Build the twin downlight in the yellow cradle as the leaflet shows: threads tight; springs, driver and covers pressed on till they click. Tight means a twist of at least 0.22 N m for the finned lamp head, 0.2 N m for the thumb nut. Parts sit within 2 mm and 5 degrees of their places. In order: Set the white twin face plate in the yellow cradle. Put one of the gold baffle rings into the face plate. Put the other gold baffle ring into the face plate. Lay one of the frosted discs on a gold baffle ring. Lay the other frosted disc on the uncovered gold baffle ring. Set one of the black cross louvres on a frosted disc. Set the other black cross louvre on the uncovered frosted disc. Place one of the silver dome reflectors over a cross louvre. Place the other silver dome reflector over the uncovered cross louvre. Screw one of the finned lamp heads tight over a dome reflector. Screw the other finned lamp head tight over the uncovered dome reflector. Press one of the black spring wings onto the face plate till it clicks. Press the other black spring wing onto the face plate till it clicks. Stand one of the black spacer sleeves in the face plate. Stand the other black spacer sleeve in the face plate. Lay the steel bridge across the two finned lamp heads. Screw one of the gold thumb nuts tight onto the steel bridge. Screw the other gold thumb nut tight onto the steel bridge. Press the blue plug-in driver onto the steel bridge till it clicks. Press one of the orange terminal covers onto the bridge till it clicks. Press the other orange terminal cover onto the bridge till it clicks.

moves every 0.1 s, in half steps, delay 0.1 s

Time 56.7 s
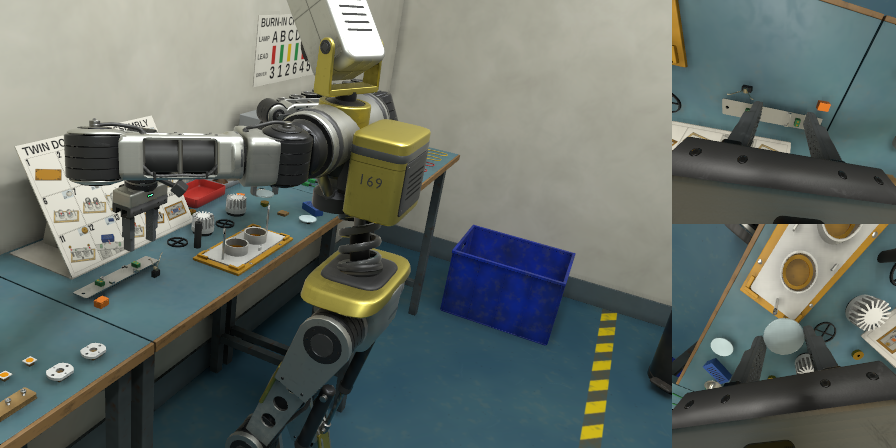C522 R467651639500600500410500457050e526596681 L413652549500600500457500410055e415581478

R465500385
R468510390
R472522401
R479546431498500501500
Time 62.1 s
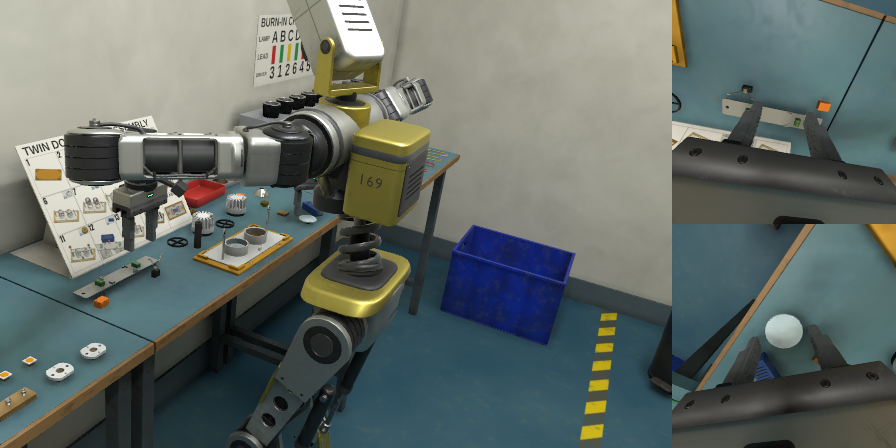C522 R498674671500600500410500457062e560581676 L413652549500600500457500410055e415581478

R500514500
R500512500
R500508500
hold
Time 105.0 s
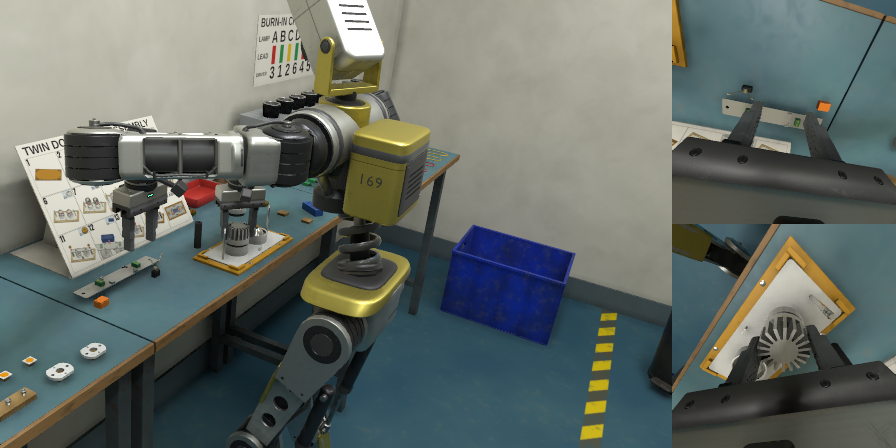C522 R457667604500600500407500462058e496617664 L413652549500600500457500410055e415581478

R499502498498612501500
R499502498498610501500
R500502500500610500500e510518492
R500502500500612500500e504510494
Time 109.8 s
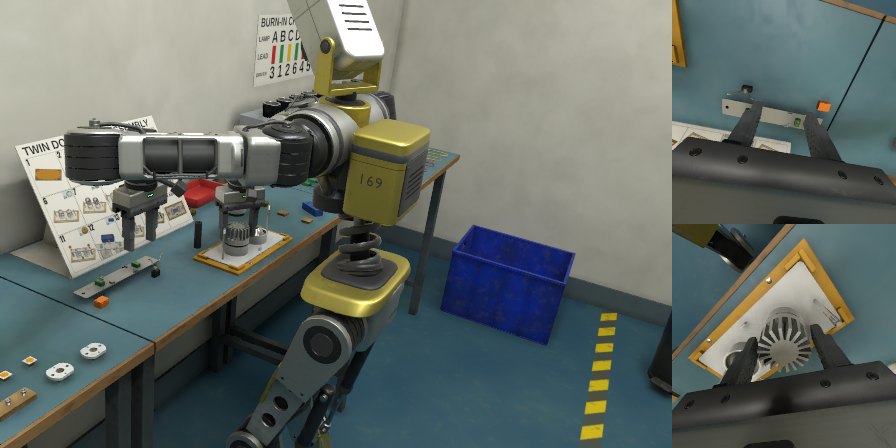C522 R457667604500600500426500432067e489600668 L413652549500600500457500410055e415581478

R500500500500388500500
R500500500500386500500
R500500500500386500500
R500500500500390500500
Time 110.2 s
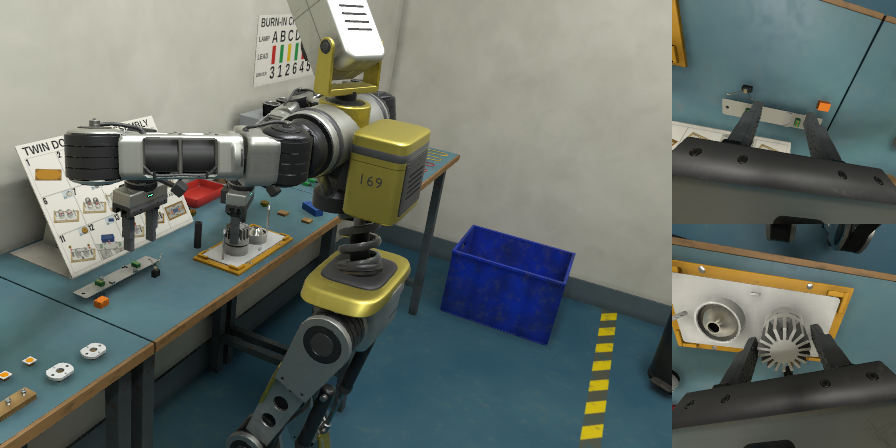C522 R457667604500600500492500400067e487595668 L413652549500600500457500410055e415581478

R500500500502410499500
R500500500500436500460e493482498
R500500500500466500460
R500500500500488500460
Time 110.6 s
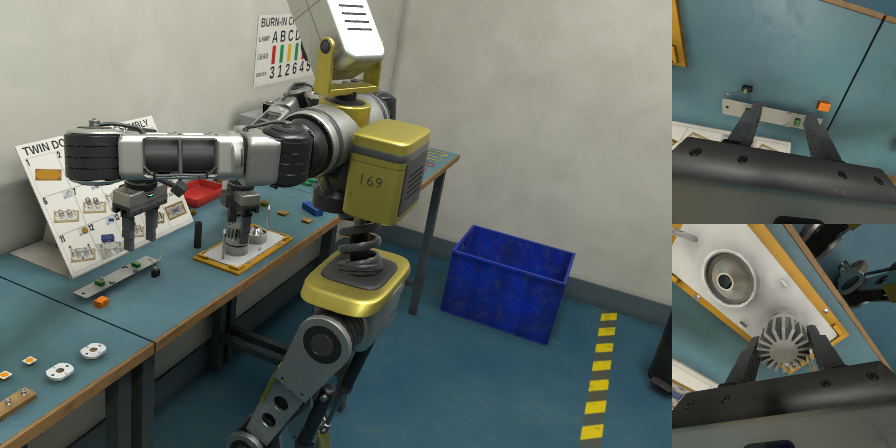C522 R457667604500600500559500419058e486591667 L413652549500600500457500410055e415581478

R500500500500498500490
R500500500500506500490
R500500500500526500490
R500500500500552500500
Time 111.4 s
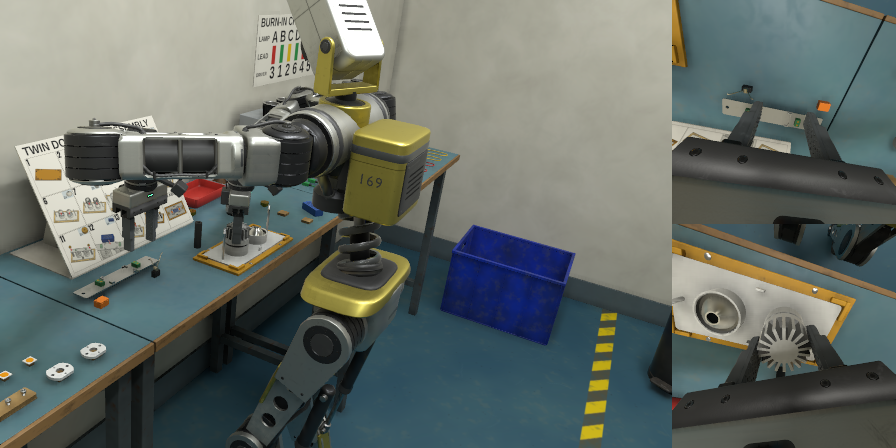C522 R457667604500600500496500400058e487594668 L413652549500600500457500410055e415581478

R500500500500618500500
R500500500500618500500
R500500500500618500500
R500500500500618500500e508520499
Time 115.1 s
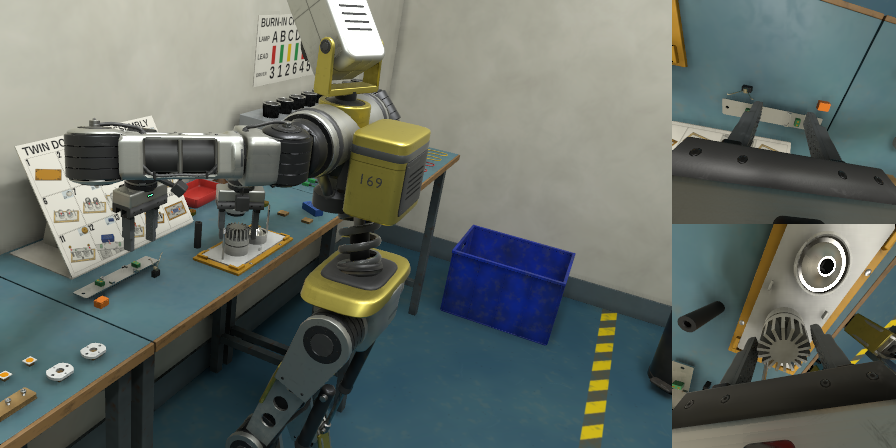C522 R456667604500600500593500536067e499623662 L413652549500600500457500410055e415581478

R500500500500386500500
R500500500500386500500
R500498500500386500500
R500498500500386500500
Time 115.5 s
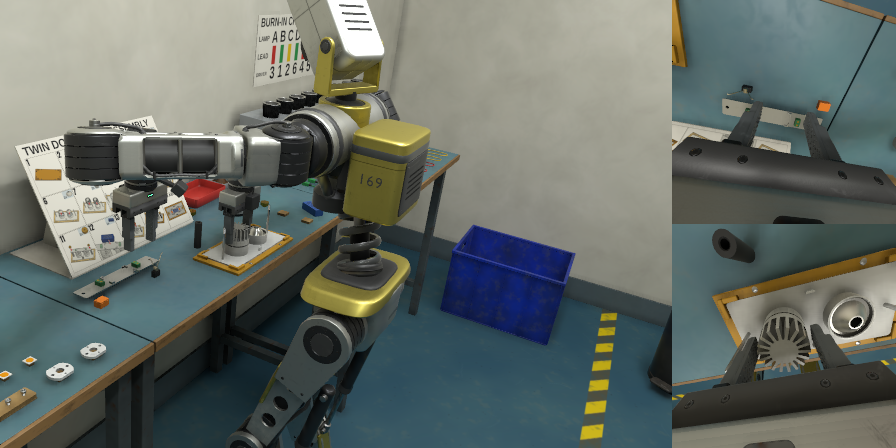C522 R457667604500600500534500594067e496617664 L413652549500600500457500410055e415581478

R500500500500386500500
R500500500500386500500
R500500500500386500500
R500500500500386500500e488468507
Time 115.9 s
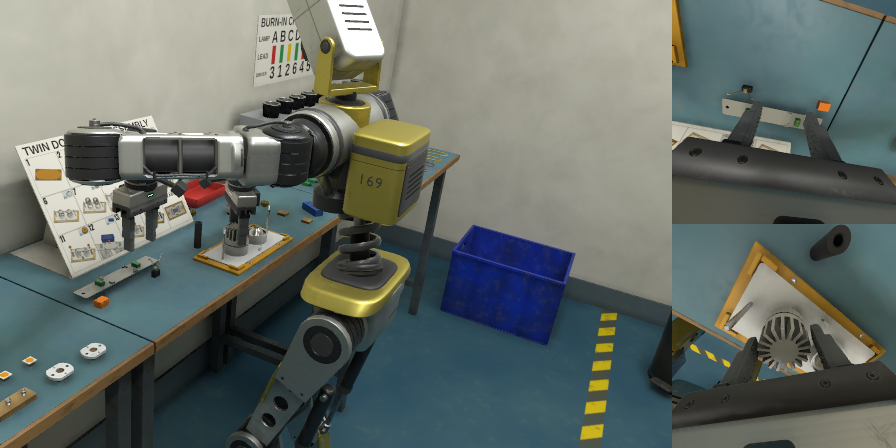C522 R456667604500600500450500587067e494611666 L413652549500600500457500410055e415581478

R500500500500386500500
R500500500500388500500
R500500500500388500500
R500500500500386500500
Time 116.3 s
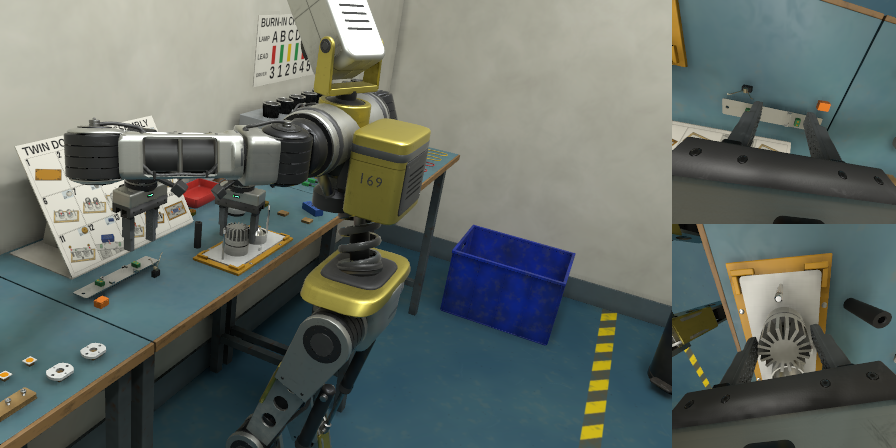C522 R457667604500600500402500519067e491605667 L413652549500600500457500410055e415581478

R500500500500386500500
R500500500500386500500
R500498500500386500500
R500500500500386500500
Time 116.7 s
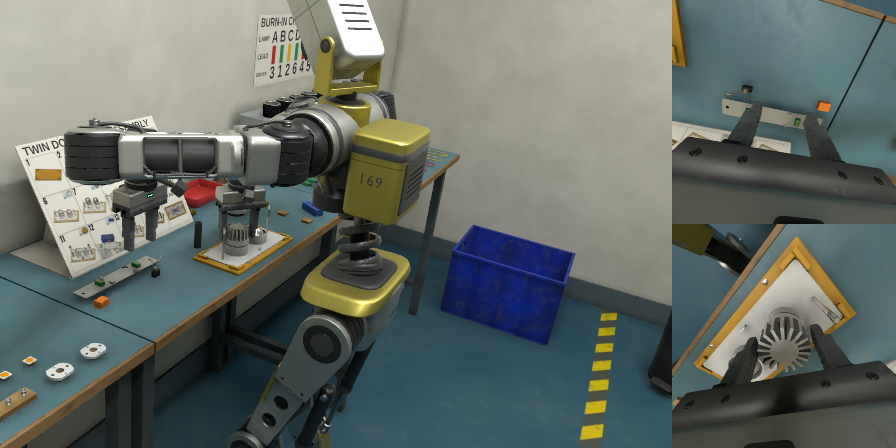C522 R457667604500600500421500438067e489600668 L413652549500600500457500410055e415581478

R500500500502386499500
R500500500500386500500
R500500500500390500500
R500500500500410500500
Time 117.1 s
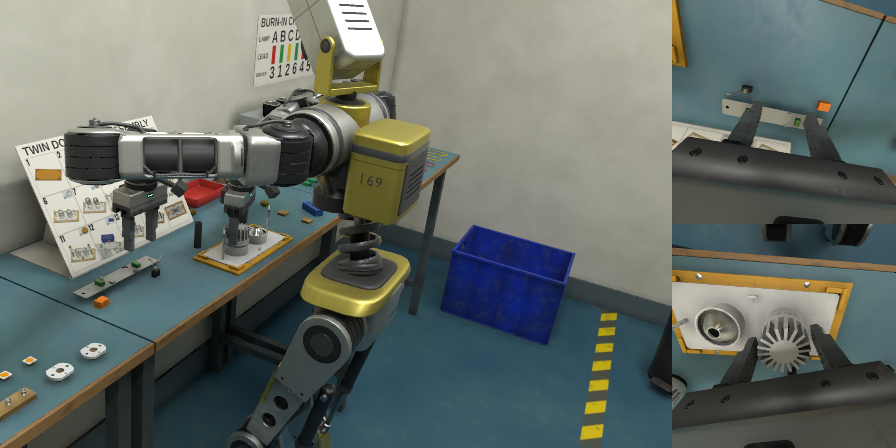C522 R457667604500600500495500400067e487595668 L413652549500600500457500410055e415581478

R500498500500436500460
R500500500500466500460
R500500500500488500460
R500500500500498500490
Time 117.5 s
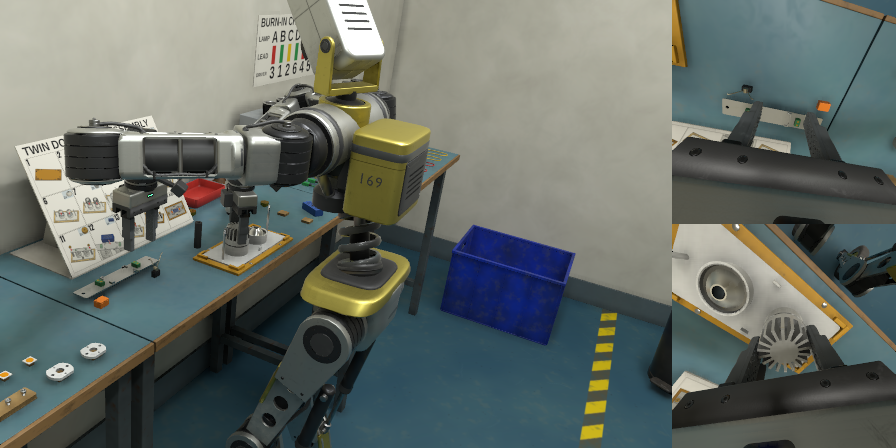C522 R457667604500600499543500410058e486593668 L413652549500600500457500410055e415581478

R500500500500504500490
R500500500500524500490e497496499
R500500500500550500500
R500500500500580500500
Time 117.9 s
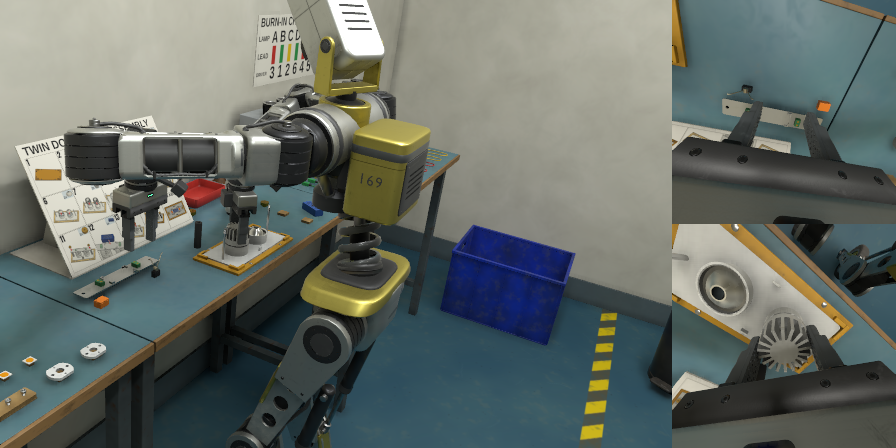C522 R457667604500600499538500408058e486592668 L413652549500600500457500410055e415581478

R500500500500602500500
R500500500500612500500
R500500500500614500500
R500500500500614500500
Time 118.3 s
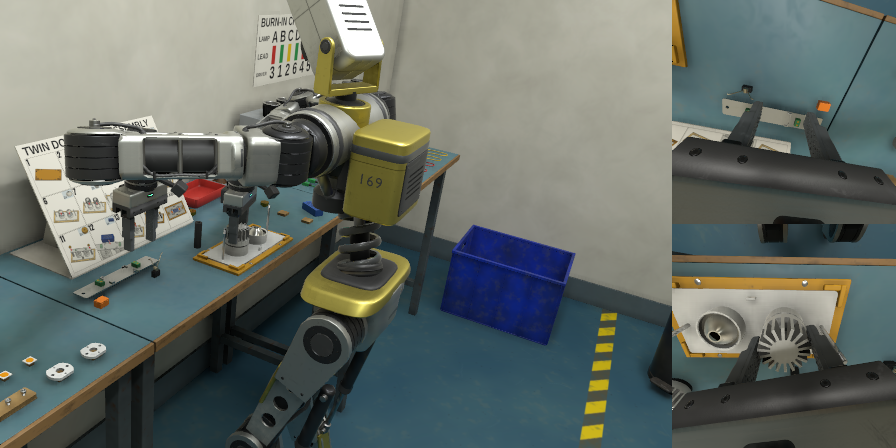C522 R457667604500600500469500405058e488596668 L413652549500600500457500410055e415581478

R500500500500614500500
R500500500500614500500
R500500500498614501500
R500500500498616501500
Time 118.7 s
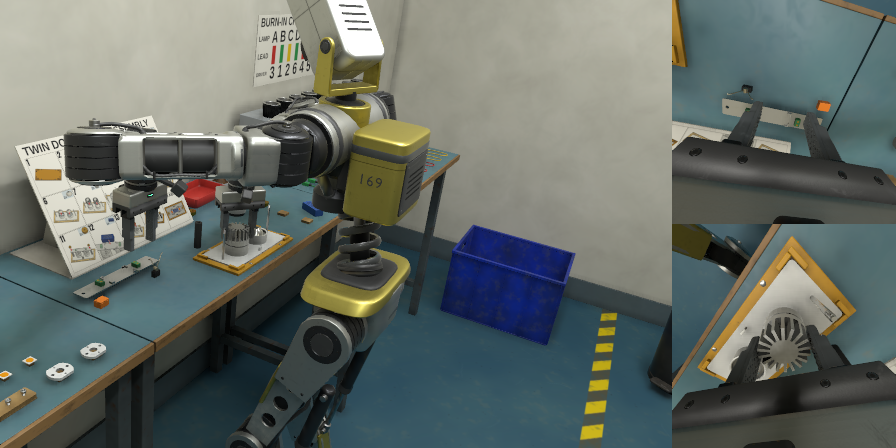C522 R457667604500600500408500461058e490602667 L412652549500600500457500410055e415581478

R500500500498616501500
R500500500500614500500e511520500
R500500500500614500500
R500500500500614500500
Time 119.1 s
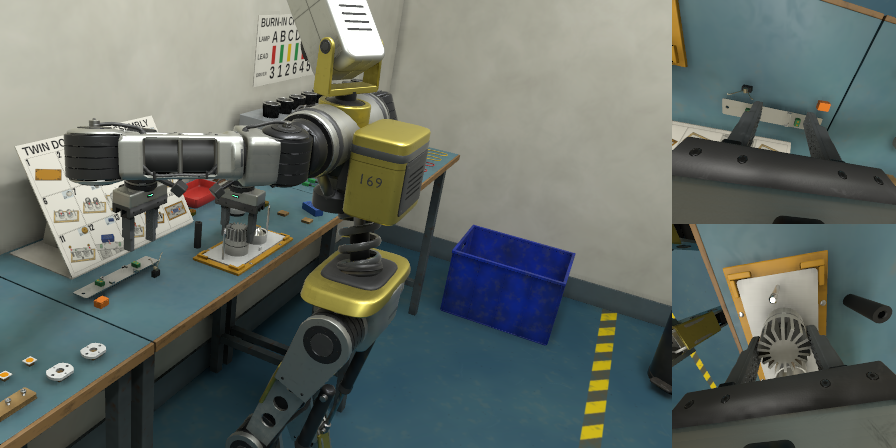C522 R457667604500600500407500535058e492607667 L413652549500600500457500410055e415581478

R500500500500614500500
R500500500500614500500
R500500500500614500500
R500500500498614501500
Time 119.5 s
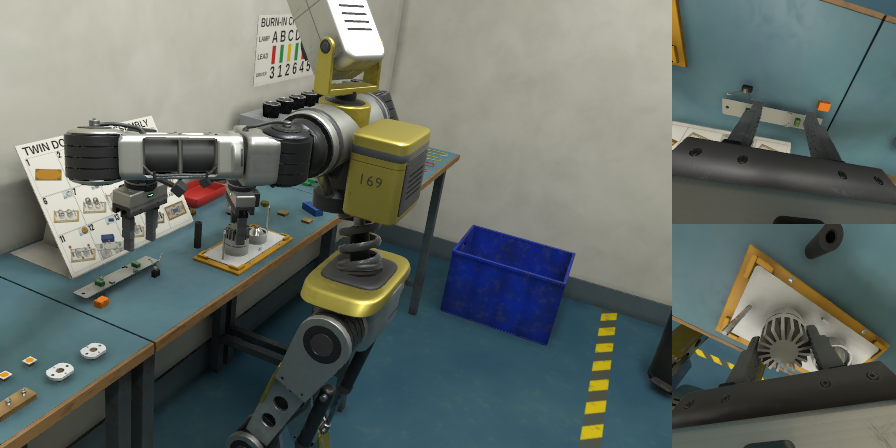C522 R456667604500600500476500597058e495613666 L413652549500600500457500410055e415581478

R500500500498614501500e512522493
R500500500498614501500
R500500500498614501500
R500500500498614501500
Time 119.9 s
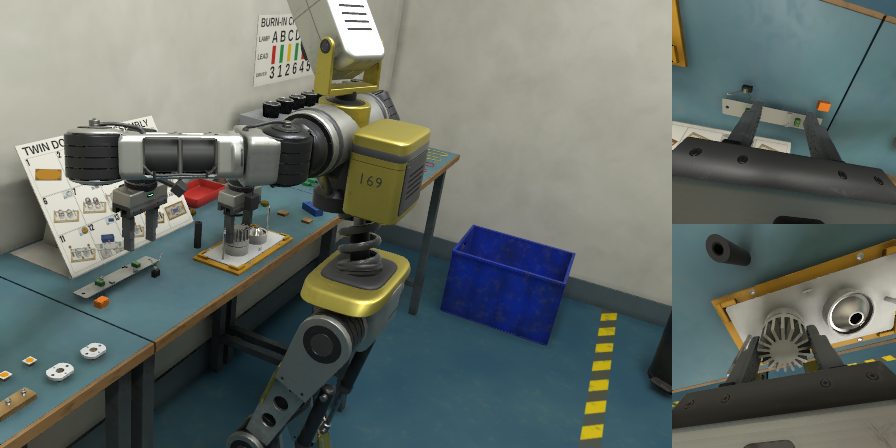C522 R456667604500600500558500581058e497618664 L413652549500600500457500410055e415581478

R500500500498614501500
R500500500498614501500
R500500500501610502500
R500500500501590502500
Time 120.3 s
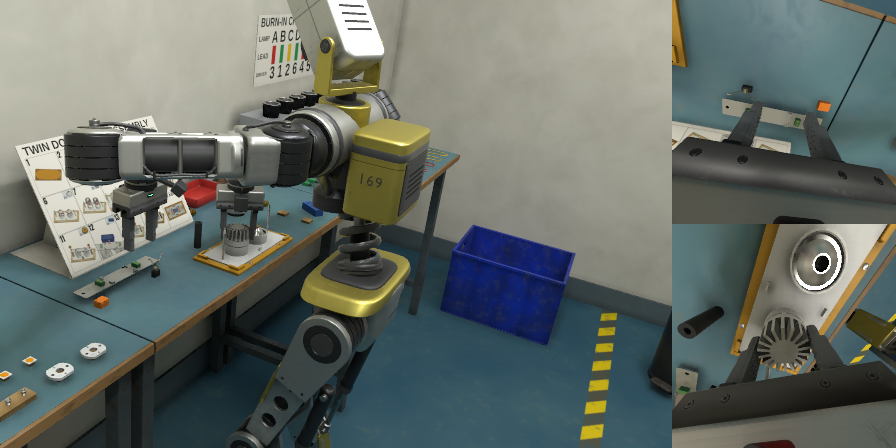C522 R457668604500600500600500509058e500625660 L413652549500600500457500410055e415581478

R500500500500564500500
R500500500500534500500
R500500500501512502500
hold
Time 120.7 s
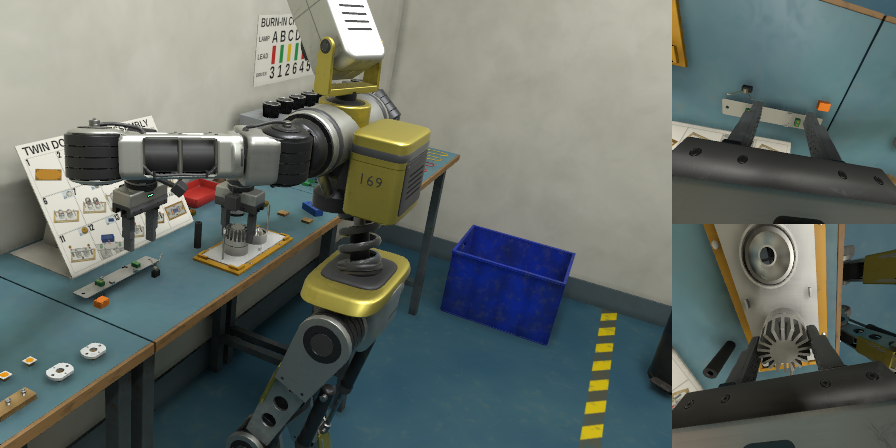C522 R457668604500600500592500460058e502629658 L413652549500600500457500410055e415581478

hold
R500500500500500500514
R500500500500500500509
hold
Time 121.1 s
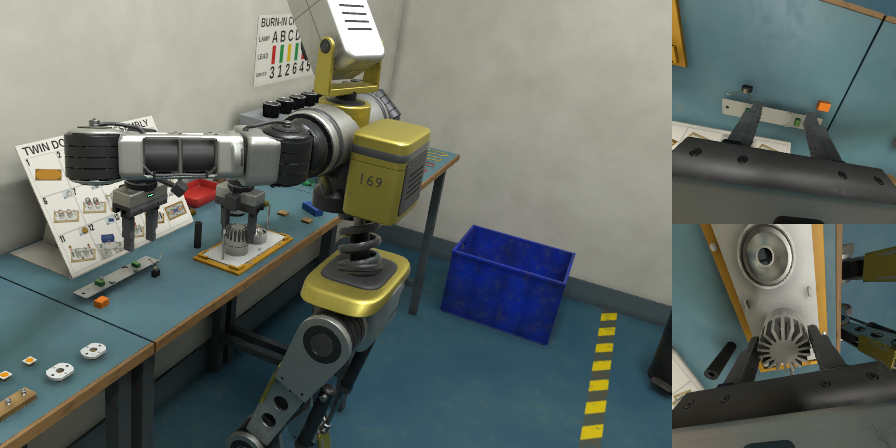C522 R457668605501600500591499459072e502630657 L413652549500600500457500410055e415581478

hold
R500500500501496502500
R500500500501478502500
R500500500500454500500
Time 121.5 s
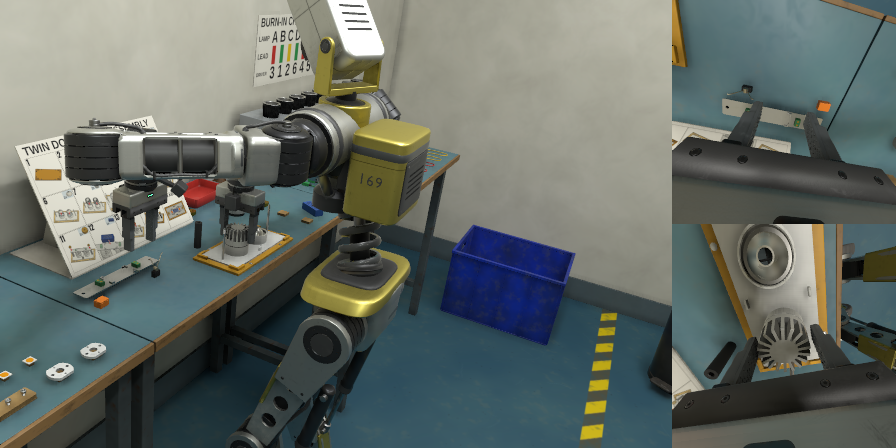C522 R457668604500600500592500460067e502630658 L413652549500600500457500410055e415581478

R500500500500428500500
R500500500500408500500
R500500500500398500500
R500500500500396500500e484466519
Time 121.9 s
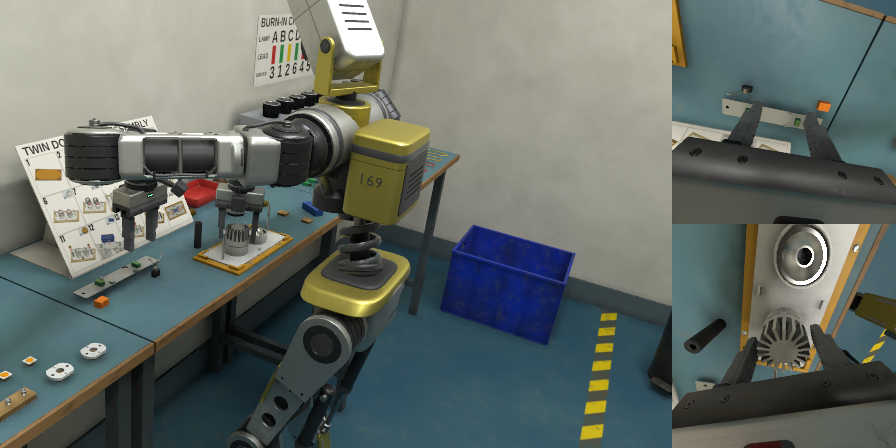C522 R457668604500600500600500509067e501625660 L413652549500600500457500410055e415581478

R500500500500396500500
R500500500500396500500
R500500500500396500500
R500500500500396500500
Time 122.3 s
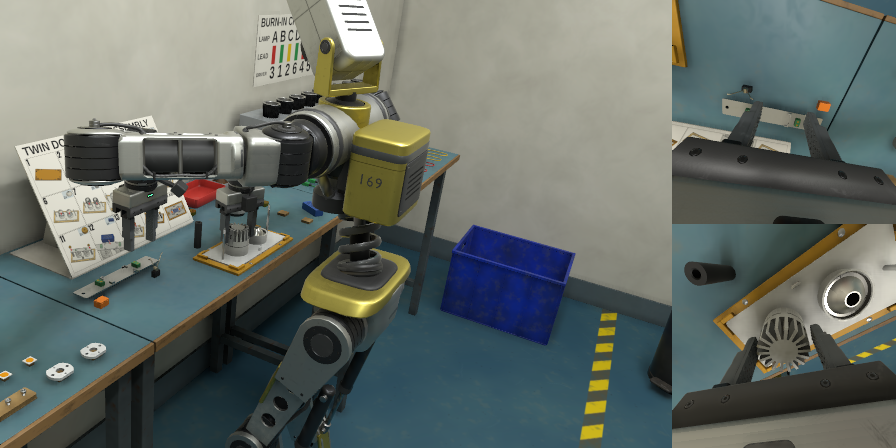C522 R457668604500600500564500577067e497619664 L413652549500600500457500410055e415581478

R500500500500396500500
R500500500500396500500
R500500500502396499500
R500500500500396500500
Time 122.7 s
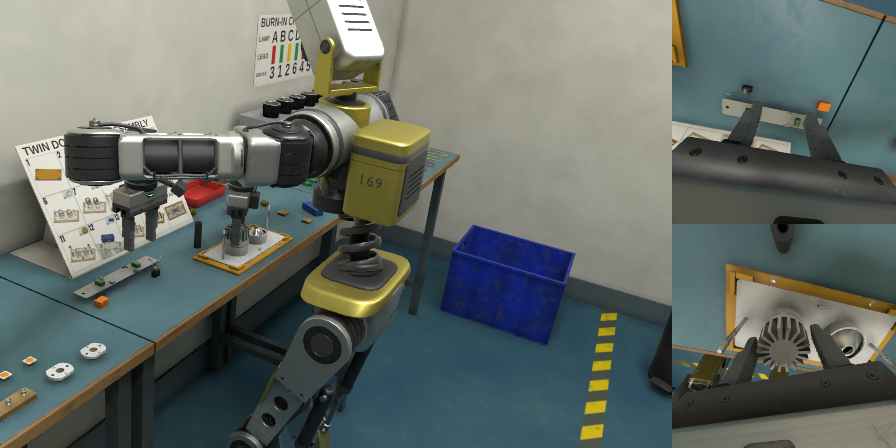C522 R457668604500600500490500600067e495613666 L413652549500600500457500410055e415581478

R500498500500396500500
R500498500500400500500
R500500500500418500500
R500500500500442500460
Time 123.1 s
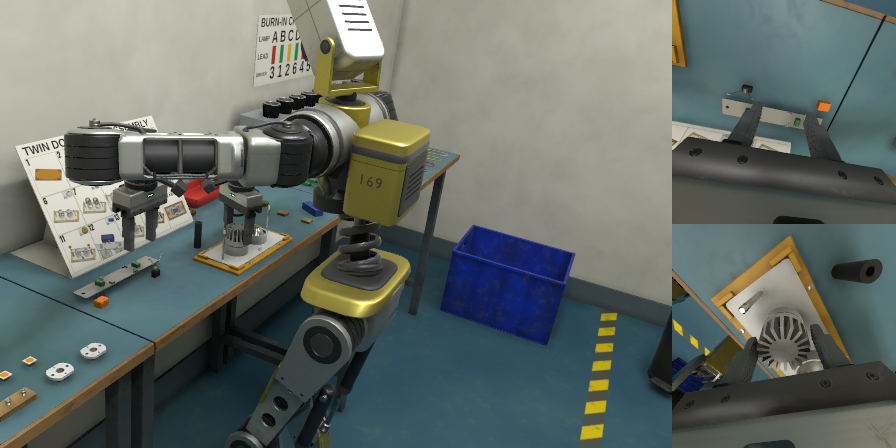C522 R457668605500600500430500571067e493608667 L413652549500600500457500410055e415581478

R500500500500470500460
R500500500500490500460
R500500500500498500490
R500500500500504500490
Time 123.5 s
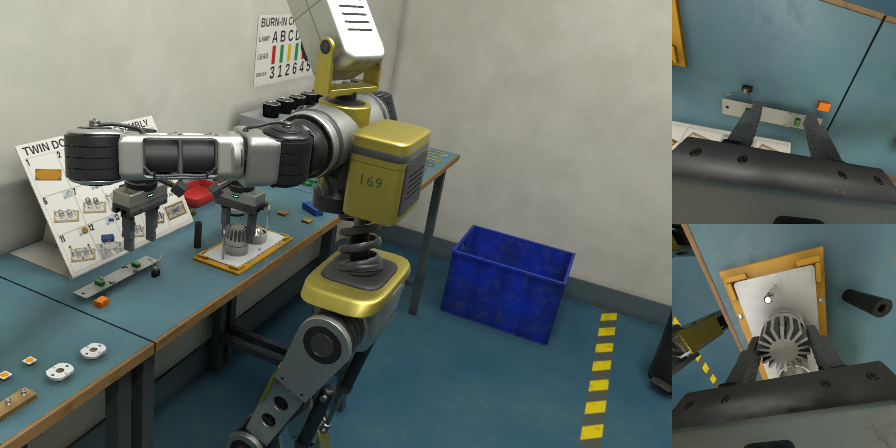C522 R457668605500600500409500541058e492607667 L413652549500600500457500410055e415581478

R500500500500526500490e500498500
R500500500500550500500
R500500500500580500500
R500500500500604500500
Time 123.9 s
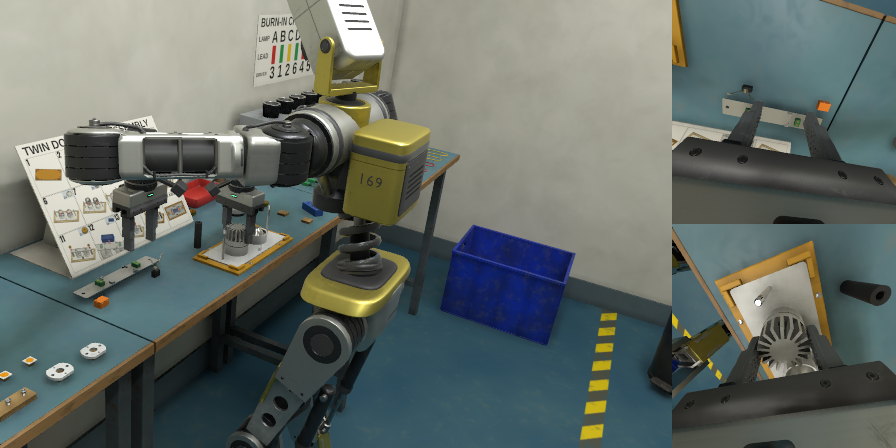C522 R457668604500600500418500557058e492607667 L413652549500600500457500410055e415581478

R500500500498614501500
R500500500498616501500
R500500500500616500500
R500500500497616499500
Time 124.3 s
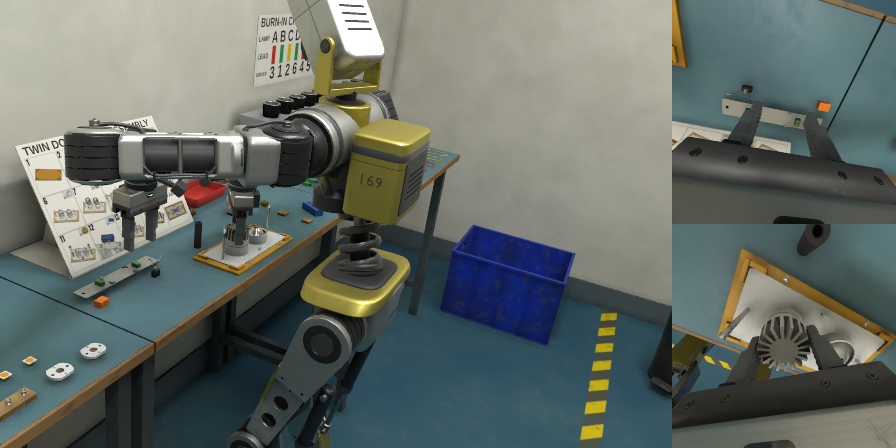C522 R457668604499600500486500599058e495613666 L413652549500600500457500410055e415581478

R500500500498616501500
R500500500498616501500
R500500500498616501500e513524490
R500500500498616501500
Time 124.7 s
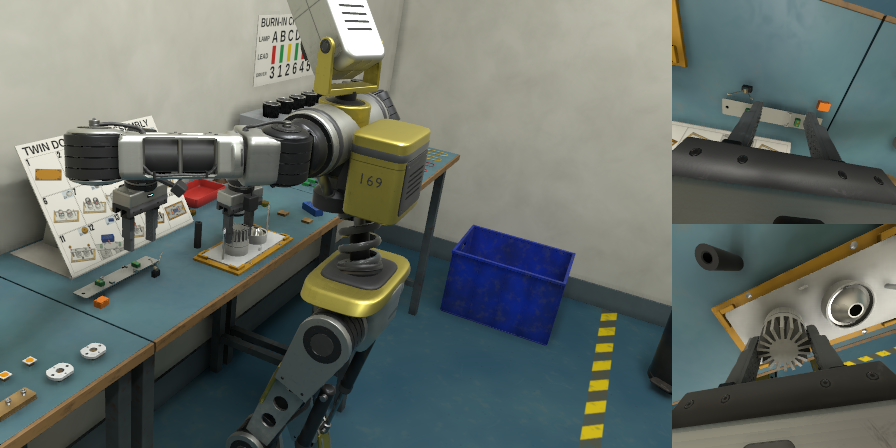C522 R457668604500600500567500574058e498620663 L413652549500600500457500410055e415581478

R498500501498616501500
R500500500501614502500
R500500500501596502500
R500500500500570500500
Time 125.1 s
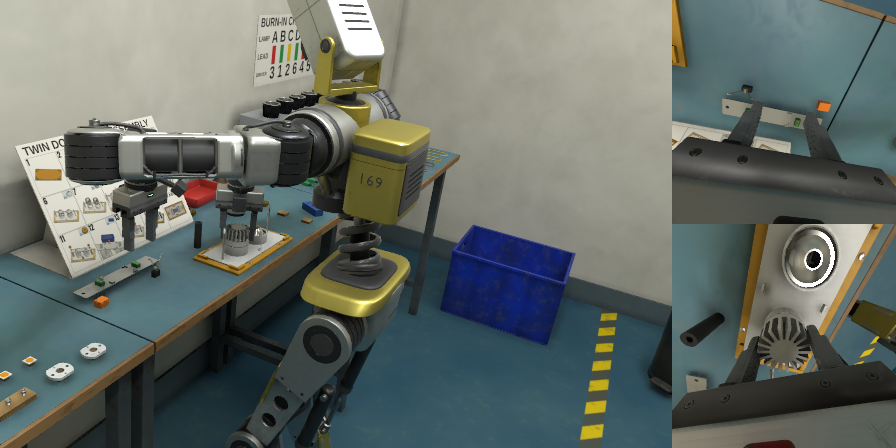C522 R456668604500600500600500499058e500626660 L413652549500600500457500410055e415581478

R501502502499540498500
hold
hold
hold
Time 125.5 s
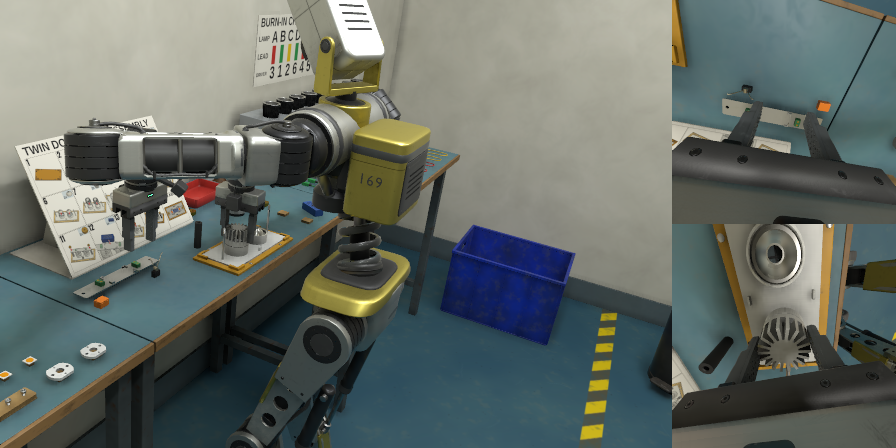C522 R456668604500600500595500468058e502628658 L413652549500600500457500410055e415581478

R500500500500504500515
R500500500500504500509
hold
hold
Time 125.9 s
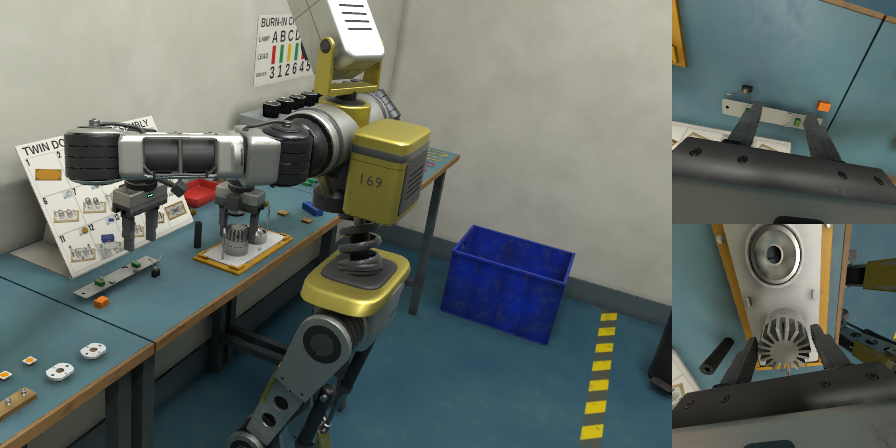C522 R456668605500600500594500467067e502628658 L413652549500600500457500410055e415581478

R500488500 L501502504500490500470
R500464500 L502504510500474500500
R497438510500494500500e479472513 L504508520500454500500
R496422527500486500500e476440537 L505512528500432500500
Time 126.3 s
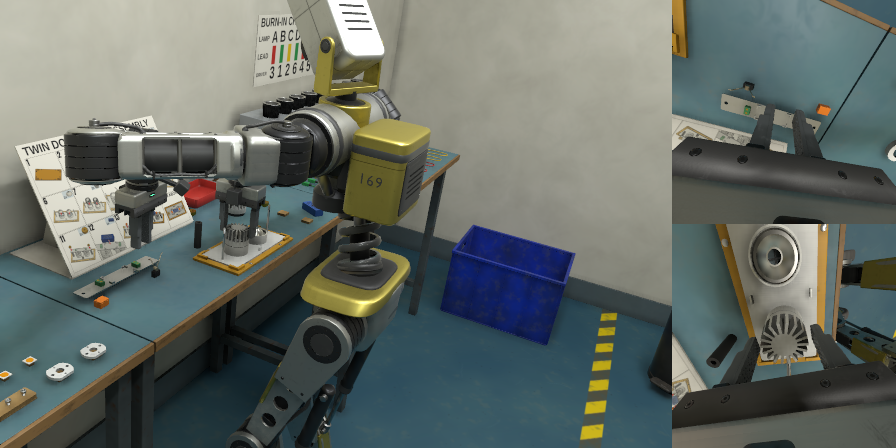C522 R456662605500600500594500467067e501628659 L413652551499600500469500405025e415582480

R492438557500466500503e494408562 L507514534500418500500
R488474589500440500500e531410567 L508514536500412500500
R485502609500424500500 L508516538500408500500
R483514614499422498500 L508516538500408500500
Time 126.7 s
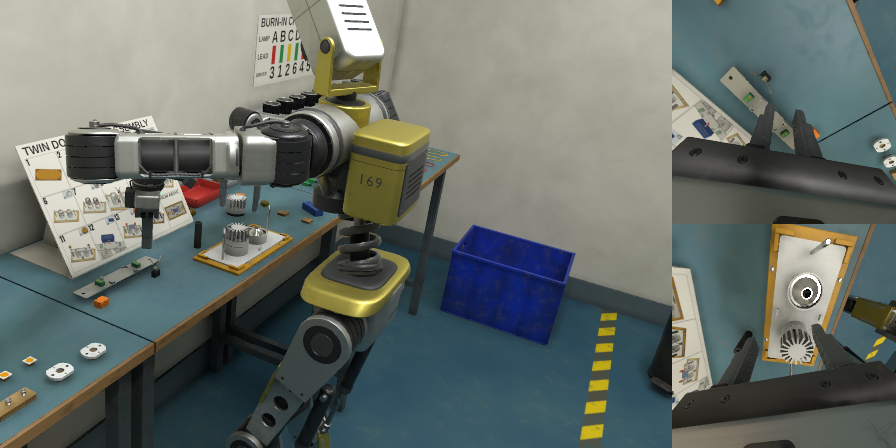C522 R454652620499600500600501500070e501611670 L414656558500600499530500405025e412584487

R483516614500422500500 L508516536502410499500
R483518614501422502500 L507516534502414499500
R483518614503422501500 L506518526500432500500
R483518614502422499500 L502524516501462502500
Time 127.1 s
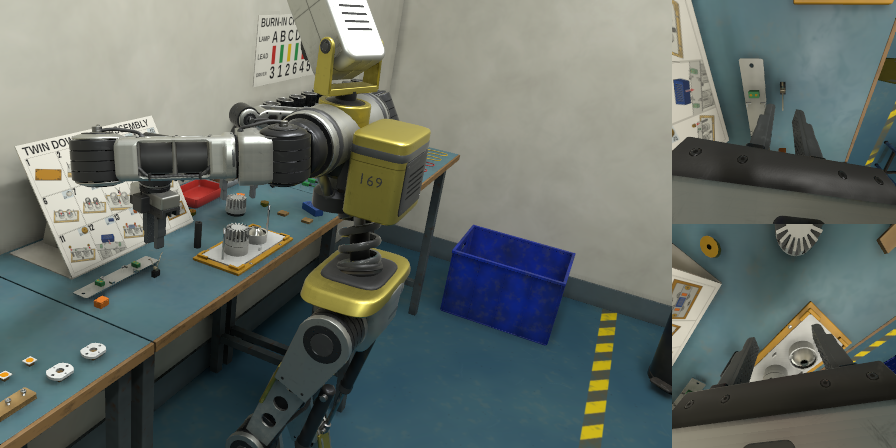C522 R450656645500600499584501555070e514604677 L416659566500600500582499443025e411588495

R483518610500426500500 L501522508501484502500
R485516603501430502500 L501510504500494500500
R487518582503444501500
R492524550503466501500
